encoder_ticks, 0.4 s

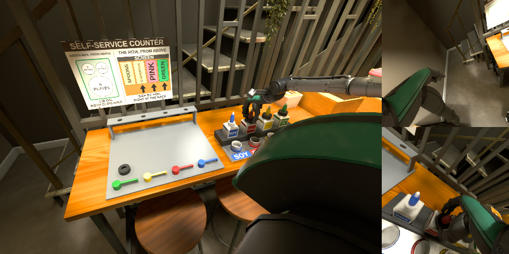R joints 58 110 -81 86 97 -33 9, 322 -704 113, 0 -1 -100, 87 -50 0, 43, tips 11 17 124, 25 73 126, 6 75 126, -10 42 57, -22 41 52. L joints 22 118 24 99 118 -92 19, 325 375 537, 0 0 -100, -100 0 0, 96, tips 15 12 123, 21 -106 124, 4 -106 125, -13 -107 122, -28 -104 102. Torso joints 399. Base. Head -45 36. Camera 67 -62 523, 57 -57 -59, -71 -71 1
2708,3296,1131,3027,3146,1678,2148,43,11,17,124,25,73,126,6,75,126,-10,42,57,-22,41,52,2304,3388,2324,3177,3386,997,2267,96,15,12,123,21,-106,124,4,-106,125,-13,-107,122,-28,-104,102,399,0,0,2048,1536,2457

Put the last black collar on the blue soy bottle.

2708,3298,1138,3030,3143,1671,2152,48,15,16,124,24,78,125,6,78,126,-10,40,64,-21,40,58,2304,3388,2324,3177,3386,997,2267,96,15,12,123,21,-106,124,4,-106,125,-13,-107,122,-28,-104,102,399,0,0,2048,1537,2457
